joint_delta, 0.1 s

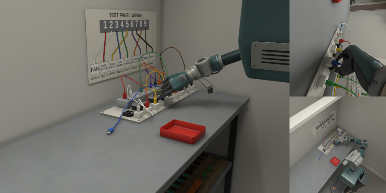R joints 14 74 -38 87 149 -32 -151, 536 -371 52, 76 0 -65, 6 100 7, 9, tips 14 30 124, 15 64 125, 6 45 64, -10 43 56, -22 42 51. Torso joints 741. Base. Camera -36 701 399, 51 -81 -28, -85 -53 1

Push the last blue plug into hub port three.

R497501501501502501498504t501498500i500503500m500499507r500498507l501498506 B500500500
